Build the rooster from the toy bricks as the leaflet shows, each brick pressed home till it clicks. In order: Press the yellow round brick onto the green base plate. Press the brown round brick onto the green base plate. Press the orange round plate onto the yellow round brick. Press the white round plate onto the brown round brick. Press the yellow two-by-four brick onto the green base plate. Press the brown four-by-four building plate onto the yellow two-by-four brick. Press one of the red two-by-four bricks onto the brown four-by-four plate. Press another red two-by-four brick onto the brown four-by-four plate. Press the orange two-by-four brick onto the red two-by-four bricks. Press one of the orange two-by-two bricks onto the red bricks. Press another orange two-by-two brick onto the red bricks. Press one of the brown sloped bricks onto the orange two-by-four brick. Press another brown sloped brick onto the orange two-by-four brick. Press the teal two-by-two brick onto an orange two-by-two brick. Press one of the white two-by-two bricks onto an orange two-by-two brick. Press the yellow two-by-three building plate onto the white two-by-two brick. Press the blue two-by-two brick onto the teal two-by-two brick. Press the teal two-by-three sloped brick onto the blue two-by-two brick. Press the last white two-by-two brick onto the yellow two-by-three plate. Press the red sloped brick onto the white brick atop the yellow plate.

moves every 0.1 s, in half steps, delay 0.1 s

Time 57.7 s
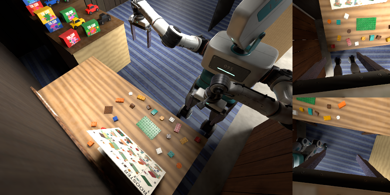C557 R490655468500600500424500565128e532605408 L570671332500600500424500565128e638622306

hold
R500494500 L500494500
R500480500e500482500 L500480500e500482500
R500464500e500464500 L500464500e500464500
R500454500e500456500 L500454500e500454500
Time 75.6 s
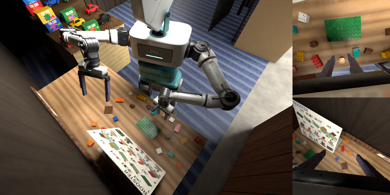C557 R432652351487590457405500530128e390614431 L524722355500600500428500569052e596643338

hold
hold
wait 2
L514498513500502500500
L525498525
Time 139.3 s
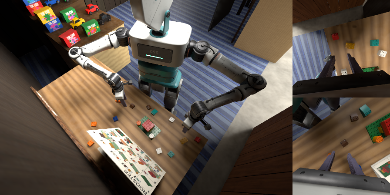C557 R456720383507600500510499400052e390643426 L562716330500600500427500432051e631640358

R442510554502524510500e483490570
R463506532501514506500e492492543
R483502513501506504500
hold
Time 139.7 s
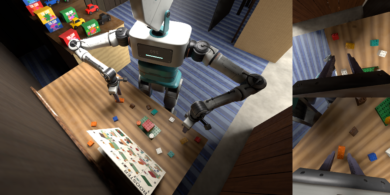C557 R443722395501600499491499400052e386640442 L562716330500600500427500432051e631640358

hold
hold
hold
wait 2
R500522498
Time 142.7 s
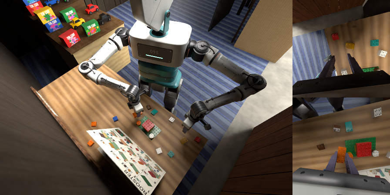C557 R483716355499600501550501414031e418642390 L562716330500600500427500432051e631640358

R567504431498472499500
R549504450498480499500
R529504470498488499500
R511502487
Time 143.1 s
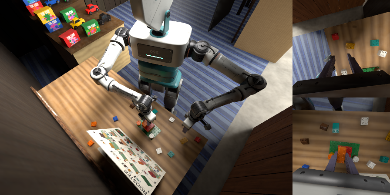C557 R498716341500600501567501426031e435643381 L562716330500600500427500432051e631640358

R501502496
hold
hold
R500500500
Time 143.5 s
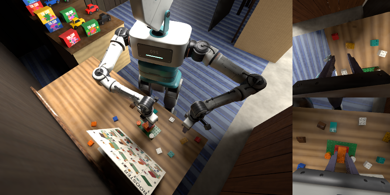C557 R499717339500600500569500427031e437643380 L562716330500600500427500432051e631640358

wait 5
R498502500
R498508500e498498500
R498514500e498498500
R498518500
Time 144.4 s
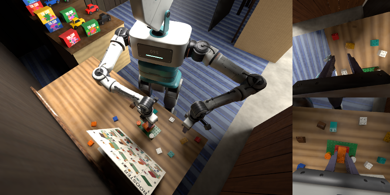C557 R499718339500600500569500427031e437643380 L562716330500600500427500432051e631640358

R496524501
R494532501
R492538502
R493534504
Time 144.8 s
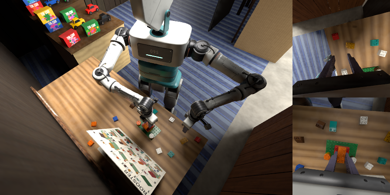C557 R499719339501600500569499427031e437644380 L562716330500600500427500432051e631640358

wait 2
R496518501
R498504500500500502521
R500500500
hold
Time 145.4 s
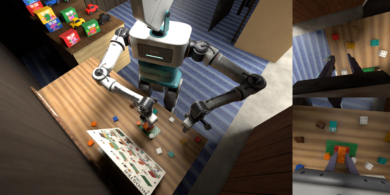C557 R499719339501600499569499427031e436644380 L562716330500600500427500432051e631640358

hold
R500496500
R500476500
R495456503502502500509
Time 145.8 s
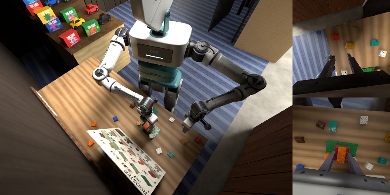C557 R499719339500600500569500427052e437644380 L562716330500600500427500432051e631640358

R469458516503512497500
R439474530505524495500
R412492543506534492500e405498549
R396506553508540490500e392506569
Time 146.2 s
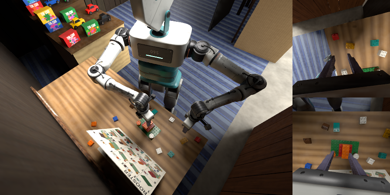C557 R492711342502600501562500421061e429640383 L562716330500600500427500432051e631640358

R390512555507544488500e390510586
R390514555507544488500
R389512551505544486500
R387512541505544486500
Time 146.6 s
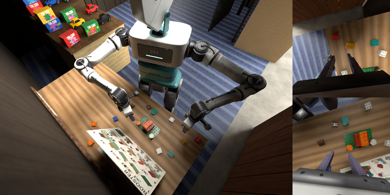C557 R469713354512599504534499406061e405642401 L562716330500600500427500432051e631640358

R383514519505544486500
R382516491503544487500
R390514458501544487500e482498542
R402512430499544488500
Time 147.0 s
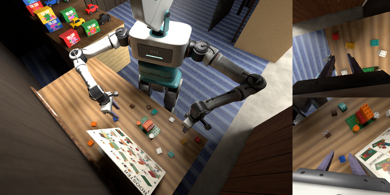C557 R443716358524597500500500400061e391644424 L562716330500600500427500432051e631640358

R413512409497544488500
R420512398497544488500
R423512394495546489500
R425512393494544491500e533510442
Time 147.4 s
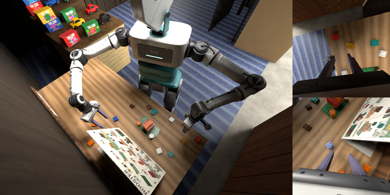C557 R423718340532594490467501406061e393646421 L562716330500600500427500432051e631640358

R431510400494542491500e539508441
R438508411492536494500e542508438
R455508435493526496500
R473504459496516499500
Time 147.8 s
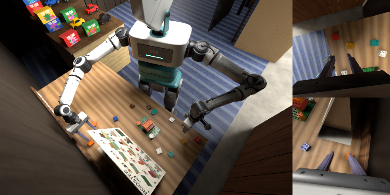C557 R408721319534591476439501420061e401648407 L562716330500600500427500432051e631640358

R489502480498508500500
hold
R501500498
hold
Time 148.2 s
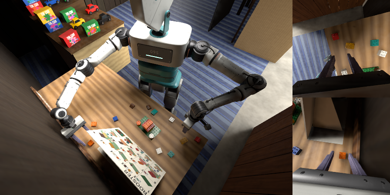C557 R404721313533590471433500425061e405649403 L562716330500600500427500432051e631640358

hold
hold
hold
R500522500
R502542500
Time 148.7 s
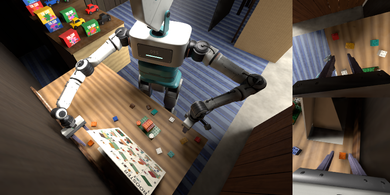C557 R404721313532590471434500425061e405649403 L562716330500600500427500432051e631640358

R501542498
R500530498
R500520500
R500512500500502500460
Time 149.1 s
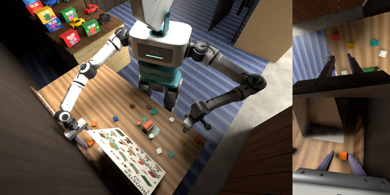C557 R404730313533590471434500425061e408652401 L562716330500600500427500432051e631640358

R500504500500502500460
R500500500500500500460
R500500500500500500460
R500500498500500500467
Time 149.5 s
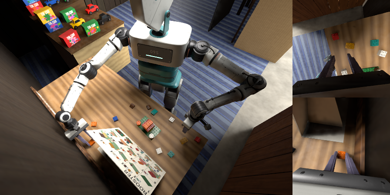C557 R404731313533590471433500426031e409653401 L562716330500600500427500432051e631640358

hold
R500496500
R505476505
R512458514
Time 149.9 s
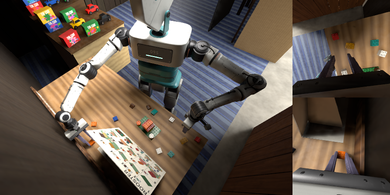C557 R405730313533590471433500426031e409653401 L562716330500600500427500432051e631640358

R526456530
R541466547e445480570
R550472559500502498500e447480575
R566476574e453482582
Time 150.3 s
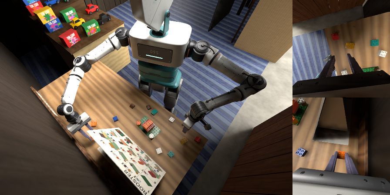C557 R411721320531590470433499426031e399649412 L562716330500600500427500432051e631640358

R580482587
R585484592501500498500
R586486594501502498500
R589486589
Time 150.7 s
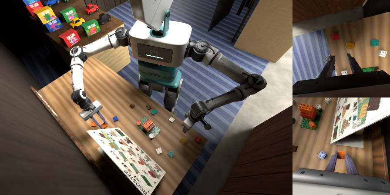C557 R428717339531590469431499428031e389646430 L562716330500600500427500432051e631640358

R595484581502500500500
R606484560502500500500e499492502
R618484532502502500500
R619484499
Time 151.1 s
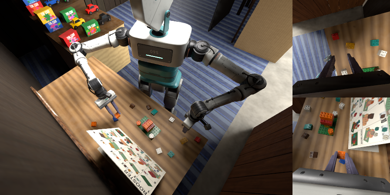C557 R449714354531590469430499428031e387644438 L562716330500600500427500432051e631640358

R619484472501502498500
R616486452
R612488445e560510388
R611492443498502500500
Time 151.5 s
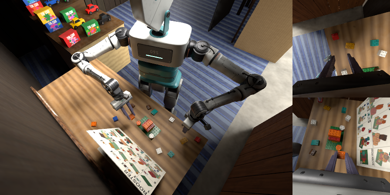C557 R475710348531590470429501429031e394647419 L562716330500600500427500432051e631640358

R609496443498504500500
R602500447
R590504455
R564504467500502498500
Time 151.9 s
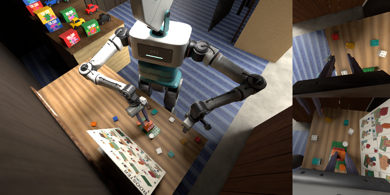C557 R498710336530590469428500431031e411649397 L562716330500600500427500432051e631640358

R536502480
R516500492
hold
hold
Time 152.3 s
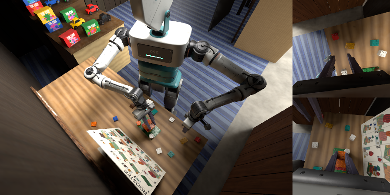C557 R506710332530590469427500431031e420651390 L562716330500600500427500432051e631640358

hold
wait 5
R498512500
R496524501e499504502
R494524501
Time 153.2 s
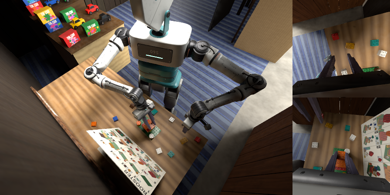C557 R506711332530590469427500431031e420651391 L562716330500600500427500432051e631640358

R496518501
R499516502
R498516500
R498516500
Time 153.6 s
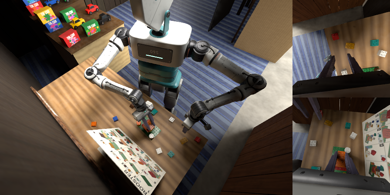C557 R505716333530590469427500431031e420653391 L562716330500600500427500432051e631640358

R496514501
R497514503
R497516503500500502500
hold
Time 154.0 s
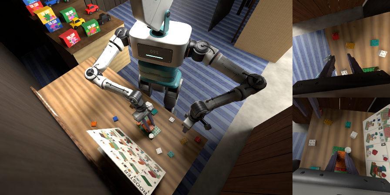C557 R505718333531590468428500431031e419654392 L562716330500600500427500432051e631640358

hold
R498508500
R500502500500500502521
hold
R500500500
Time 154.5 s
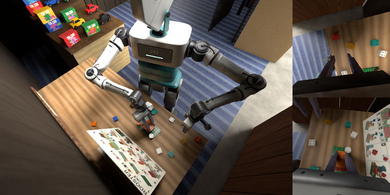C557 R505718333530590468427500431031e419654392 L562716330500600500427500432051e631640358

hold
hold
hold
R500496500
R500476500
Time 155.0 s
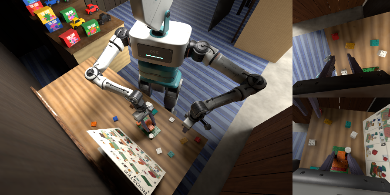C557 R505718333530590468428500431052e420654392 L562716330500600500427500432051e631640358

R492454500500502500500
R462456504503508503500
R426470509508514506500
R395484510510518508500e447472536
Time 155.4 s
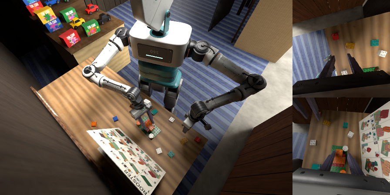C557 R499710333527591468425500434052e417650392 L562716330500600500427500432051e631640358

R375496513513520509500e443476545
R368502515513522509500e445480551
R368504517513524509500
R370502515514524507500
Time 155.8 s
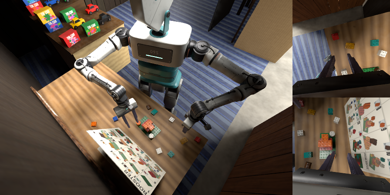C557 R472709336517595473415500447052e405645402 L562716330500600500427500432051e631640358

R370502515514524507500
R368502515515524509500
R370502517514524507500e474484542
R372500516514524507500e478484536
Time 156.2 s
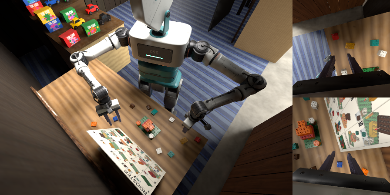C557 R443709339508598481407500463052e396643413 L562716330500600500427500432051e631640358

R370502517516524506500e484486527
R372508516516524504500e488490519
R376518517516524504500
R397538516513522503500
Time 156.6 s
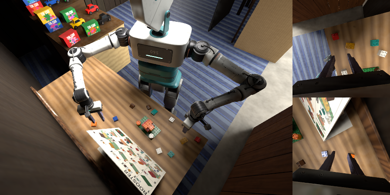C557 R415710343502600492402501481052e392640420 L562716330500600500427500432051e631640358

R422556511511518503500
R458554505509514504500
R488540501505508503500
R500520500500504502500
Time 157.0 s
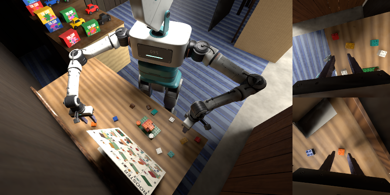C557 R400721345501600500400501494052e393643420 L562716330500600500427500432051e631640358

hold
R500500500500500500500
hold
hold
